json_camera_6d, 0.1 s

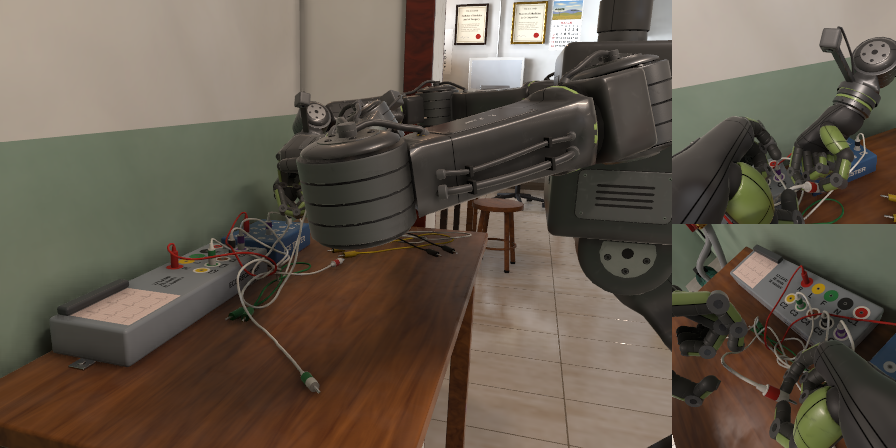R -39 -18 993, 51 72 -47, -85 49 -19, 1, tips 17 35 106, 20 56 107, 7 45 63, -10 42 56, -22 41 51. L -48 -64 943, -8 60 79, 86 45 -25, 21, tips 17 -22 106, 17 -73 107, 6 -43 74, -10 -40 66, -22 -39 60. Base. Camera 333, 1 -97 -23
{"right": {"position": [-0.039, -0.018, 0.993], "rotation": [-0.094, -0.500, -0.861, -0.853, 0.486, -0.189], "gripper": 0.001, "thumb": [0.017, 0.035, 0.106], "index": [0.020, 0.056, 0.107], "middle": [0.007, 0.045, 0.063], "ring": [-0.010, 0.042, 0.056], "little": [-0.022, 0.041, 0.051]}, "left": {"position": [-0.048, -0.064, 0.943], "rotation": [0.512, -0.659, 0.552, 0.855, 0.452, -0.253], "gripper": 0.021, "thumb": [0.017, -0.022, 0.106], "index": [0.017, -0.073, 0.107], "middle": [0.006, -0.043, 0.074], "ring": [-0.010, -0.040, 0.066], "little": [-0.022, -0.039, 0.060]}, "base": [0.000, 0.000, 0.000]}

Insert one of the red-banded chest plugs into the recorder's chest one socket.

{"right": {"position": [-0.046, -0.025, 0.984], "rotation": [-0.098, -0.544, -0.833, -0.814, 0.525, -0.247], "gripper": 0.000, "thumb": [0.018, 0.042, 0.102], "index": [0.020, 0.049, 0.104], "middle": [0.007, 0.045, 0.063], "ring": [-0.011, 0.043, 0.056], "little": [-0.021, 0.041, 0.051]}, "left": {"position": [-0.043, -0.059, 0.958], "rotation": [0.512, -0.659, 0.551, 0.855, 0.453, -0.253], "gripper": 0.021, "thumb": [0.017, -0.022, 0.106], "index": [0.017, -0.073, 0.107], "middle": [0.006, -0.043, 0.075], "ring": [-0.010, -0.041, 0.066], "little": [-0.021, -0.039, 0.060]}, "base": [0.000, 0.000, 0.000]}
